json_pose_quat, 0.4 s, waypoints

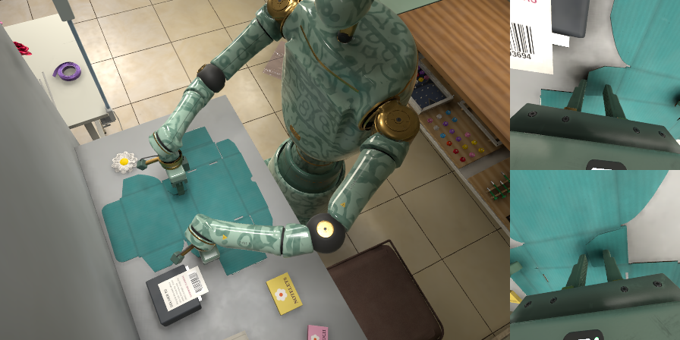R 567 -33 24, 3 23 -97, -10 -97 -23, 30. L 588 184 27, -1 -9 -100, -10 -99 9, 32. Base. Camera 688 478 1117, -30 -36 -88, -85 51 8
{"right": {"position": [0.567, -0.033, 0.024], "rotation": [0.117, -0.992, 0.050, -0.009], "gripper": 0.030}, "left": {"position": [0.588, 0.184, 0.027], "rotation": [0.046, 0.998, -0.051, -0.001], "gripper": 0.032}, "base": [0.000, 0.000, 0.000]}

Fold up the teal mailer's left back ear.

{"right": {"position": [0.566, -0.033, 0.014], "rotation": [0.120, -0.991, 0.050, -0.007]}, "left": {"position": [0.587, 0.161, 0.060], "rotation": [0.053, 0.997, -0.052, -0.002], "gripper": 0.031}}
